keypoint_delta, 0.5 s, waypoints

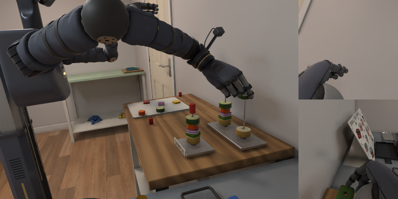R 270 164 551, 61 79 8, 16 -2 -99, 20, tips 16 22 124, 15 68 125, 7 44 67, -10 41 59, -21 41 54. L 19 -152 985, 86 31 -41, -50 36 -79, 96, tips 15 12 123, 21 -106 124, 4 -106 125, -13 -107 122, -28 -104 102. Camera 324, -2 28 96, 100 9 0

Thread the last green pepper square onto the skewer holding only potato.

R502540502503499485499500514t500505499i501496499m500500500r500500500l501499500 L500500500
